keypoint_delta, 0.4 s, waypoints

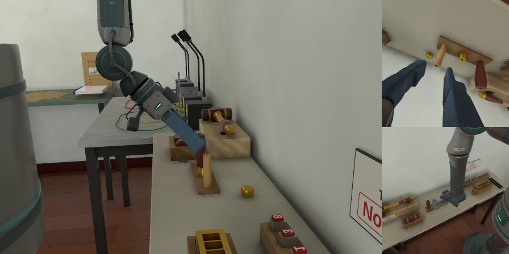R 2 224 752, 67 74 5, -17 8 98, 42. Base. Camera 1155, -1 24 97, 100 3 0

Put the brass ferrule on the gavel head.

R459580553538455508546444510 B500500500
